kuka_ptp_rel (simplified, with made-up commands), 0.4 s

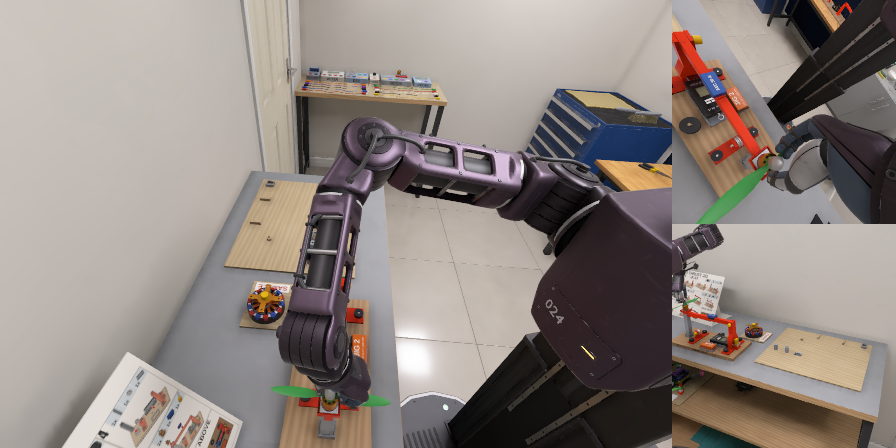R joints 103 19 -119 94 118 -72 -118, 447 -39 1082, 34 1 -94, -94 -2 -34, 24, tips 12 21 105, 20 58 106, 5 57 105, -8 34 55, -18 32 50. Torso joints 826. Base. Camera 501 153 1614, -17 -73 -66, -98 19 4

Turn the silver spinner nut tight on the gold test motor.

PTP_REL {A1 1.75, A2 -1.70, A3 -2.87, A4 0.25, A5 0.73, A6 0.46, A7 -8.66}
GRIP(23.1)
SET_torso({t1 -0.9})
